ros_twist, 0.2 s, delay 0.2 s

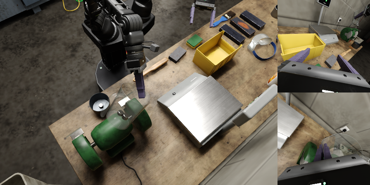R 690 -343 344, 66 -32 -68, 41 -61 68, 5. L 474 279 177, 62 -66 -43, -69 -72 12, 110. Camera 958 -570 1044, -36 28 -89, 61 79 0

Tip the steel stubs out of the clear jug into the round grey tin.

right_twist: {linear: {x: -0.177, y: -0.085, z: -0.068}, angular: {x: -0.37, y: 0.61, z: -0.03}}
right_gripper: {position: 0.000}
left_twist: {linear: {x: 0.000, y: 0.000, z: 0.000}, angular: {x: 0.00, y: 0.00, z: 0.00}}
left_gripper: {position: 0.110}
